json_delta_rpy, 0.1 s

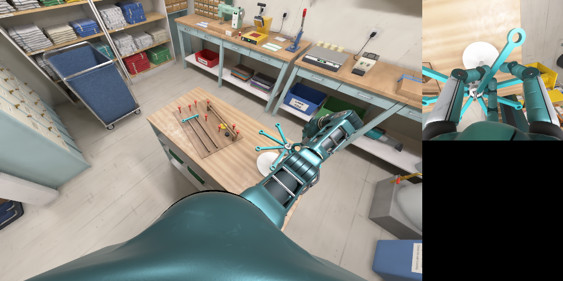R 518 -450 1047, -1 -10 -100, -99 -12 2, 22, tips 0 -14 152, 20 12 152, -18 10 152. Base. Head 3 55. Camera 102 3 1631, 58 3 -82, 5 -100 0

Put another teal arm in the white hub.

{"arm": {"position": {"x": 0.0, "y": 0.6, "z": -0.6}, "grip": 0.05}}
